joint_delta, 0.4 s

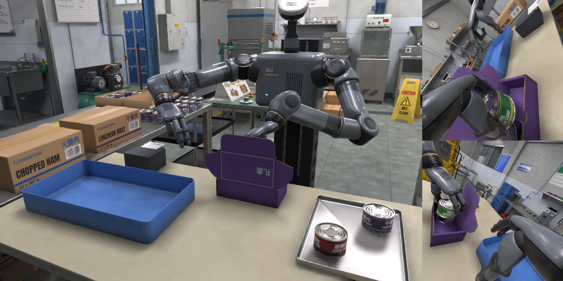R joints 62 50 -43 78 95 -57 -16, 716 -136 1018, 3 25 -97, 66 72 21, 90, tips 17 -6 124, 28 100 125, 6 100 125, -13 40 67. L joints 36 35 -34 108 30 -69 7, 645 93 961, 30 12 -95, -74 66 -15, 69, tips 17 -6 124, 28 -91 125, 6 -91 125, -13 -42 57. Torso joints 635. Base. Camera 1543 490 1371, -80 -50 -32, -52 85 -2

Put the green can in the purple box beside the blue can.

R500499499501498501502499t500499500i500500500m500500500r500500500 L523462470477463496530485t501478499i499509500m500511499r500501501 B500500500
